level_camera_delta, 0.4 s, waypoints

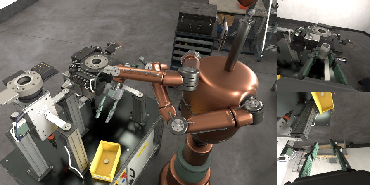R -185 899 752, -39 76 -53, 91 23 -34, 48. L -59 862 1141, -73 41 55, 61 0 80, 36. Camera 1457, 1 69 72, 100 -1 0

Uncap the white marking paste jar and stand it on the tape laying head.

R503466501500502501500 L482450543500500500491
